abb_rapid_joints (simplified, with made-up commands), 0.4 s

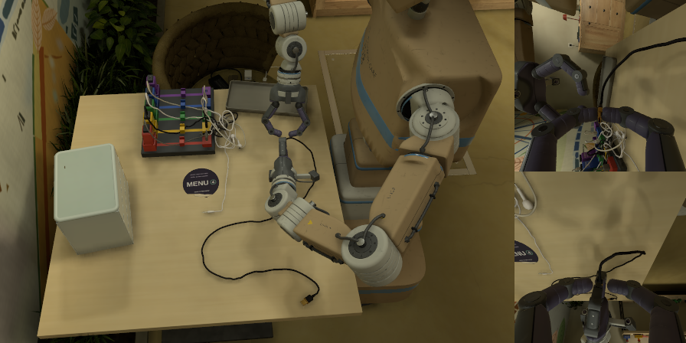R joints 89 3 -80 106 -70 -10 15, 313 89 119, 5 52 -85, -100 9 0, 16, tips 0 -17 131, 0 16 131. L joints 74 60 -105 111 -10 36 60, 316 110 106, -9 -96 -26, -12 26 -96, 1, tips 0 9 129, 0 -9 131. Torso joints 400. Base. Camera 429 899 1124, -3 -57 -82, -100 4 1
T_ROB_R: MoveAbsJ [89.3,2.6,-80.4,105.7,-69.9,-10.4,14.6], v10, fine, tool0;
T_ROB_R: g_MoveTo 16.5;
T_ROB_R: Set_thumb [0.0,-17.1,130.5];
T_ROB_R: Set_index [0.0,16.0,130.9];
T_ROB_L: MoveAbsJ [74.5,60.2,-105.4,111.1,-9.5,35.8,59.6], v10, fine, tool0;
T_ROB_L: g_MoveTo 0.6;
T_ROB_L: Set_thumb [0.0,8.6,129.2];
T_ROB_L: Set_index [0.0,-8.6,130.8];
Set_torso [399.9];
Set_base [0.0,0.0,0.0];

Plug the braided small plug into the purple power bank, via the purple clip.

T_ROB_R: MoveAbsJ [89.4,2.6,-80.4,105.7,-69.8,-10.3,14.5], v10, fine, tool0;
T_ROB_R: g_MoveTo 50.0;
T_ROB_R: Set_thumb [0.0,-40.8,144.7];
T_ROB_R: Set_index [0.0,40.6,145.1];
T_ROB_L: MoveAbsJ [74.4,60.2,-105.4,111.1,-9.4,35.9,59.6], v10, fine, tool0;
T_ROB_L: g_MoveTo 0.0;
T_ROB_L: Set_thumb [0.0,-12.7,111.8];
T_ROB_L: Set_index [0.0,24.0,98.7];
